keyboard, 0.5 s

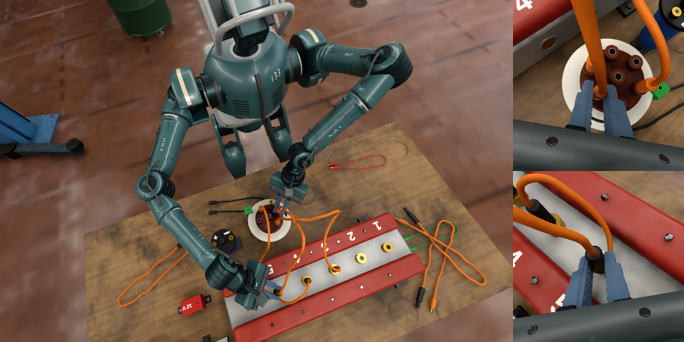R 0 775 -18, 61 76 -22, -34 1 -94, 15. L 22 763 220, -29 81 -51, -87 0 50, 14. Base. Camera 1711, -6 90 43, 100 7 0

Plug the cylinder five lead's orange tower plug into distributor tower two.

R> r17 w1 x15 L> x13
